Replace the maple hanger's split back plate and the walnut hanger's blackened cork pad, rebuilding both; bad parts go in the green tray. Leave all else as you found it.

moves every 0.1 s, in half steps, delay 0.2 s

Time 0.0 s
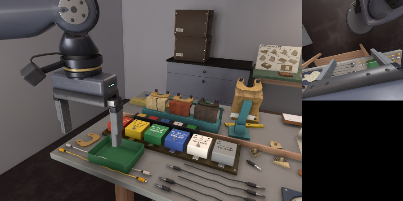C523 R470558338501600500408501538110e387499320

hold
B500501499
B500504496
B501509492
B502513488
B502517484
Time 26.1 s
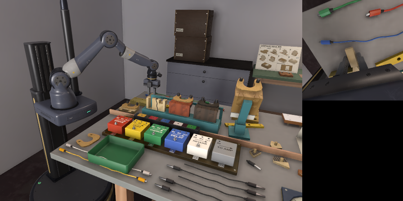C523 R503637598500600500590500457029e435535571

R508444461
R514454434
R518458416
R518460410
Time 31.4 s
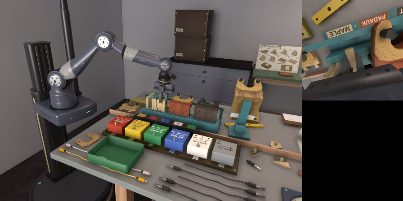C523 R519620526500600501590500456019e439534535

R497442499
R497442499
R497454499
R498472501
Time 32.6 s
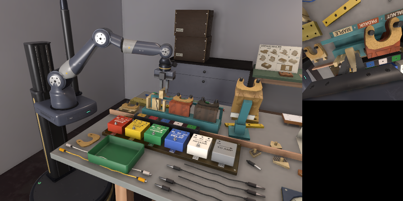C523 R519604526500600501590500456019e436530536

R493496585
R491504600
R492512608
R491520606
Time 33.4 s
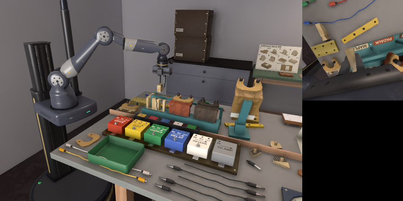C523 R518609565500600500590500456019e436531554

R493578574
R494574570
R494570565
R497558547
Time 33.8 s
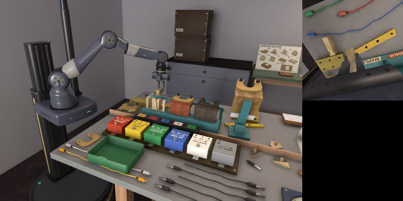C523 R517623580500600500590500456019e439536561

R496548531
R498530513
R497520503
R497510499
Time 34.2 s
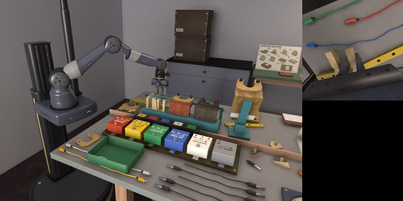C523 R516638591500600501590500456019e443544568

hold
hold
R499500498500500500510
hold
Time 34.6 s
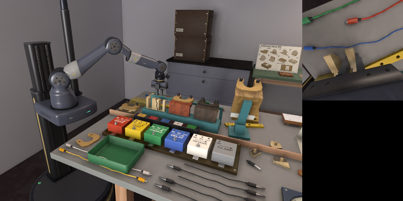C523 R516640592500600501590500456019e443545568

hold
hold
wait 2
R497482499
R497466499
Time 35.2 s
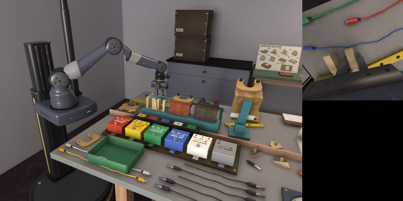C523 R517640591500600501590500456029e443545568

R497448492
R497438484500496500509
R495446472500484500500
R492464463500472500500
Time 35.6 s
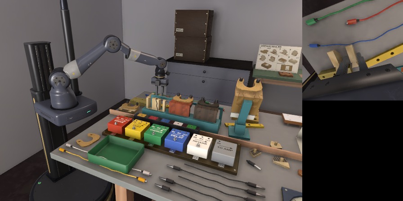C523 R516630590500600501591500458029e440540566

R493470454500464500500
R492464446500462500500
R491462442500462500500
R492464444500462500500
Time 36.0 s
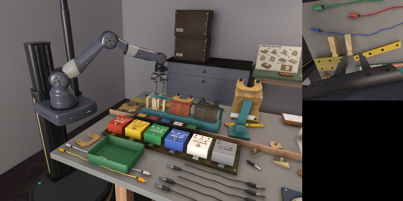C523 R515623580500600501598500481038e438534561

R492466444500462500500
R492466444500464500500
R491468442500462500500
R492472444500462500500
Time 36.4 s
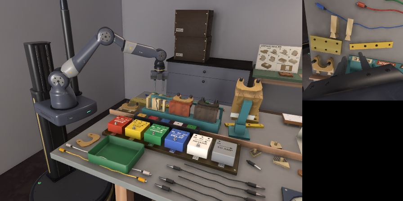C523 R514615568500600501600500510038e434529554

R491476442499462498500
R491482442499462498500
R491484442500462500500
R491486442500462500500
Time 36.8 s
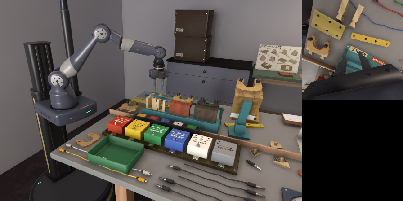C523 R512610555500600500593499538038e431525549

R492490446500464500500
R492490446500464500500
R492490444500462500500
R490492444499462498500
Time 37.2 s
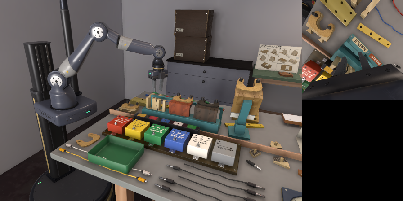C523 R511608543500600501578500562038e430523543

R491494442499462498500
R491496442498462501500
R492498450498468501500
R493498460500474500500
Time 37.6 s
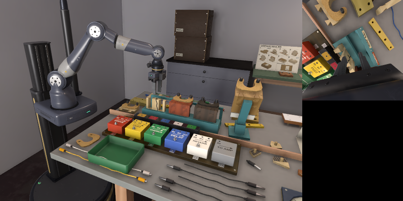C523 R509607530500600500557500582038e429522538

R495498472500482500500
R496498482500490500500
R497498492500496500500
hold
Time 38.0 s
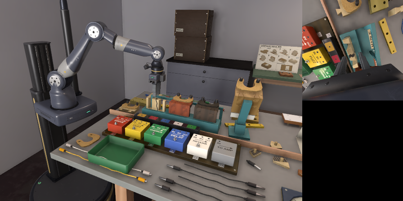C523 R509607524500600500544500590038e429523535

hold
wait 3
R496508499
R496520499
R495534497
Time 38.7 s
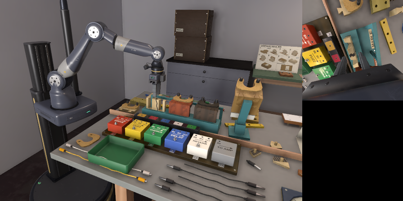C523 R509607523500600500544500590038e429523535

R493540498
R496532499
R496518499
R496508499
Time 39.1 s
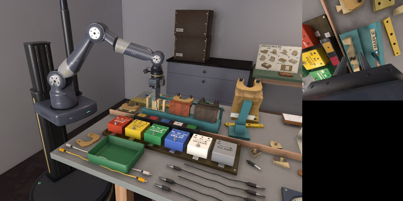C523 R508614523499600500544500590038e430524535

hold
hold
R498498501499500498471
hold
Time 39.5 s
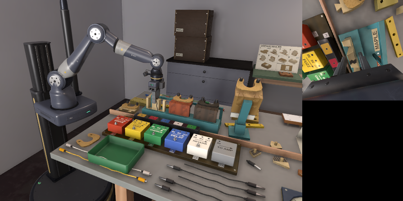C523 R508617523499600500544500590038e431525534

hold
hold
hold
hold
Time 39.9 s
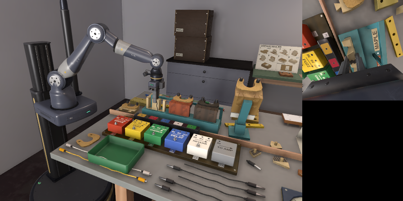C523 R508617523500600500544500590020e431525535

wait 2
R497486499
R497470499
R497454499
R496444499
R497438499
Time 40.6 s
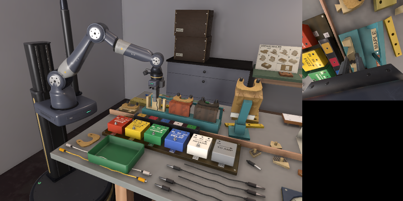C523 R508614523500600500544500590020e430524535

R497440497
R494448489
R491456480500496500500
R488474470499486498500
